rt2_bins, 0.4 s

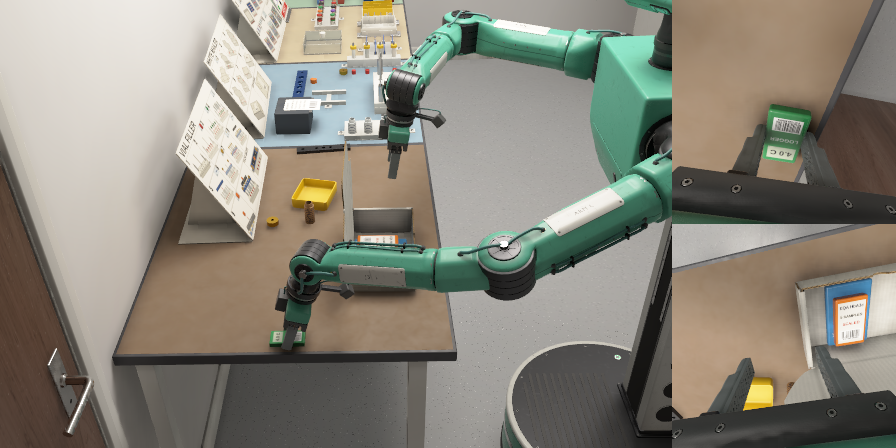R 621 -99 176, 14 -1 -99, 2 100 -1, 68. L 852 322 15, 30 0 -95, -1 100 -1, 39. Base. Camera 657 1409 1075, 6 -81 -58, -100 -4 -5

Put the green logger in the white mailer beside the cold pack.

0 128 128 128 128 128 128 97 123 127 182 128 128 128 178 128 128 128
